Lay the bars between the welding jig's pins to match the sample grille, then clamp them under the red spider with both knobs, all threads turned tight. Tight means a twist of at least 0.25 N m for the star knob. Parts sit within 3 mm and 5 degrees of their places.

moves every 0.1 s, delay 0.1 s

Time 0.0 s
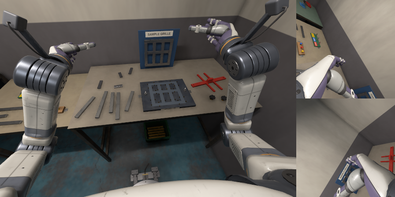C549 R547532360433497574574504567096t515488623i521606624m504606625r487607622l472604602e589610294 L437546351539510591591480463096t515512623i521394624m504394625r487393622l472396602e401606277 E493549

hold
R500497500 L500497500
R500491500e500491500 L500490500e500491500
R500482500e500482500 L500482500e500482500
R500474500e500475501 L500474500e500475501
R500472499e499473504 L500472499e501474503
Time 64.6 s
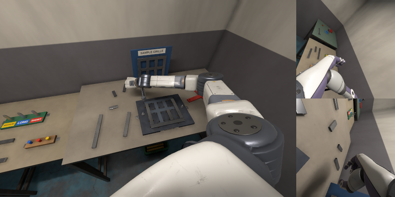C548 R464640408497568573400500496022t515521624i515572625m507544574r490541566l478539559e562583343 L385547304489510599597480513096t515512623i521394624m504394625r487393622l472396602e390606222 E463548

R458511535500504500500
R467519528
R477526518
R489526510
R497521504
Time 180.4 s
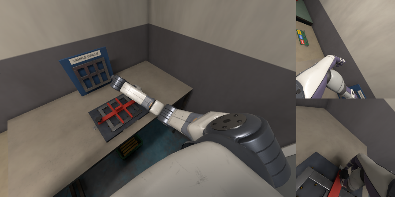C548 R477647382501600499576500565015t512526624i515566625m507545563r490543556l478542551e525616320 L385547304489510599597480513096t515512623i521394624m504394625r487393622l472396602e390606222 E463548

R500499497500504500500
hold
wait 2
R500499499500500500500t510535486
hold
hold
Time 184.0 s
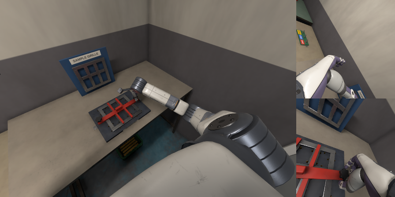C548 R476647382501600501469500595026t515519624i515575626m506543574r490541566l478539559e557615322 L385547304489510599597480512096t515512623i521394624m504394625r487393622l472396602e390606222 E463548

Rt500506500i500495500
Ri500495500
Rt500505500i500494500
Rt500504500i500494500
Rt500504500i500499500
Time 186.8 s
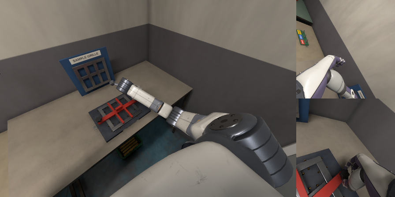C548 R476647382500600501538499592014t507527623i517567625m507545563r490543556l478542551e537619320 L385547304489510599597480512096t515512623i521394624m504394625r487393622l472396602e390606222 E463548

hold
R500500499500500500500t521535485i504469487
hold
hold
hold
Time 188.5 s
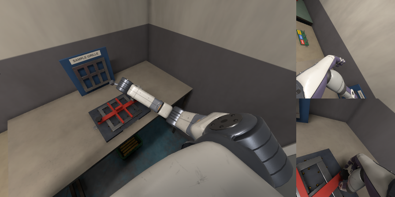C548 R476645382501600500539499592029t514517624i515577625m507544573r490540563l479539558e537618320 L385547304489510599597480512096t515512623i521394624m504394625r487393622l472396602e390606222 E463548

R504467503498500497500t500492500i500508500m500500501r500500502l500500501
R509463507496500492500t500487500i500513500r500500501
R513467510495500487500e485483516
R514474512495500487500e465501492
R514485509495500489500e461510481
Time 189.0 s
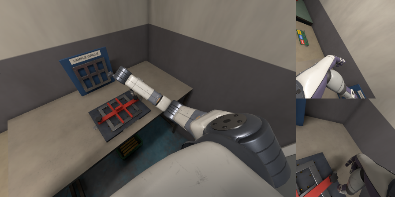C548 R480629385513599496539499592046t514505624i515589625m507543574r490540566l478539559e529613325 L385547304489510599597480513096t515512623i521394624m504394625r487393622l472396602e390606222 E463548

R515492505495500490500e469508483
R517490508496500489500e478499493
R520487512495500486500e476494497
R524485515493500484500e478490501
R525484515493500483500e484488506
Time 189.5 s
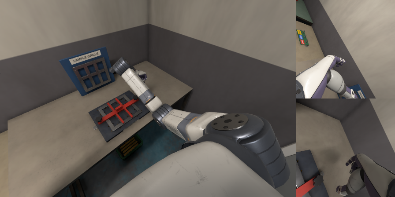C548 R489623389532594486539500592048t515504624i515589625m507543574r490540566l478539559e516613321 L385547304489510599597480512096t515512623i521394624m504394625r487393622l472396602e390606222 E463548

R524484514494500485500e491487508
R521486512495500487500e496489509
R519488511497500490500e500491509
R515492508498500494500e503495507
R511493506
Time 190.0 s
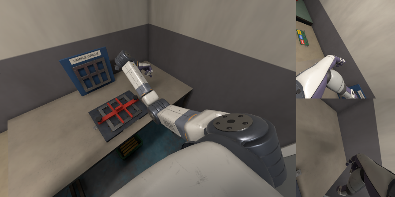C548 R501615395551583478539500592048t515504624i515589625m507543574r490540566l478539559e514608325 L385547304489510599597480512096t515512623i521394624m504394625r487393622l472396602e390606222 E463548

hold
R502499501
hold
hold
hold
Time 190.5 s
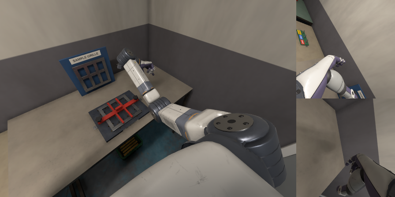C548 R503614396552583478539500592048t515504624i515589625m507543574r490540566l478539559e515608325 L385547304489510599597480512096t515512623i521394624m504394625r487393622l472396602e390606222 E463548

hold
hold
hold
hold
hold
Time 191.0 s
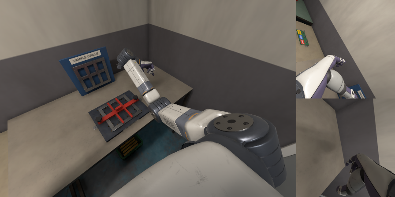C548 R503614396552583478539500592048t515504624i515589625m507543574r490540566l478539559e515608325 L385547304489510599597480512096t515512623i521394624m504394625r487393622l472396602e390606222 E463548

done
